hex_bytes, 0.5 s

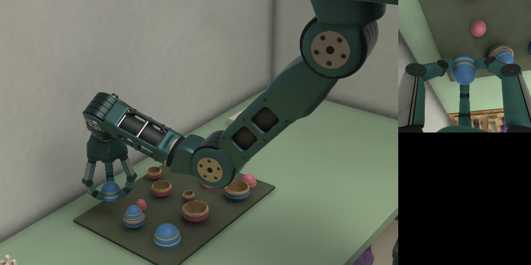R -226 794 1243, -1 100 0, 17 0 -99, 40, tips 0 -28 152, 24 14 152, -26 15 152. Base. Camera 869, -1 46 89, 100 3 0

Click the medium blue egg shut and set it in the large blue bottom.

9DFA8E70180B7FA964D3D800800800800800800800800800800800800
